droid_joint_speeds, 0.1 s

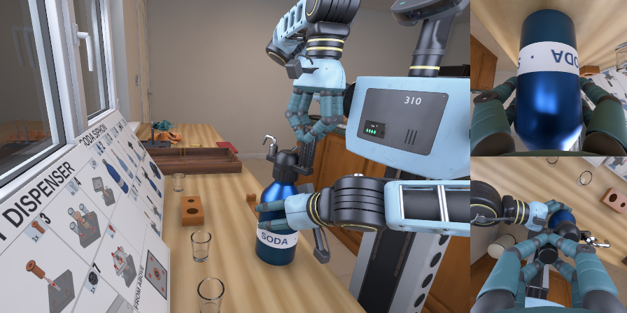R joints 121 7 -98 79 -59 93 -36, 432 39 1163, 0 0 -100, 29 -96 0, 0, tips 19 -7 130, 19 6 130, -19 6 131, -19 -8 130. L joints 84 46 -104 103 -44 37 19, 442 1 970, -6 -82 -57, 100 -8 1, 84, tips 19 49 132, 19 -51 132, -19 -51 132, -19 51 132. Torso joints 727. Base. Camera 758 378 1253, -43 -85 -31, -90 43 7

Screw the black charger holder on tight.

[0.20, -0.02, -0.25, 0.02, 0.24, -0.16, 1.92, 1.00, 0.000, 0.000, 0.000, 0.000, 0.000, 0.000, 0.000, 0.000, 0.000, 0.000, 0.000, 0.000, 0.00, 0.00, 0.00, 0.00, 0.00, 0.00, 0.00, 0.38, 0.000, 0.000, 0.000, 0.000, 0.000, 0.000, 0.000, 0.000, 0.000, 0.000, 0.000, 0.000, -0.002, 0.000, 0.000, 0.00]
